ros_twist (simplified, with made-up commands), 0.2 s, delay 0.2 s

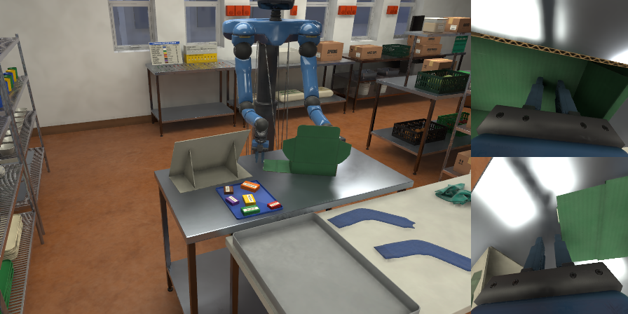R 514 -180 30, 0 -1 -100, 28 96 -1, 23. L 602 178 15, 1 0 -100, 28 96 0, 27. Base. Camera 2341 -631 927, -89 15 -42, 16 99 2

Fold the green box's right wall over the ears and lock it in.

right_twist: {linear: {x: 0.009, y: 0.031, z: -0.022}, angular: {x: 0.00, y: 0.00, z: 0.00}}
right_gripper: {position: 0.000}
left_twist: {linear: {x: 0.000, y: 0.000, z: 0.000}, angular: {x: 0.00, y: 0.00, z: 0.00}}
left_gripper: {position: 0.028}
cmd_vel: {linear: {x: 0.000, y: 0.000}, angular: {z: 0.00}}
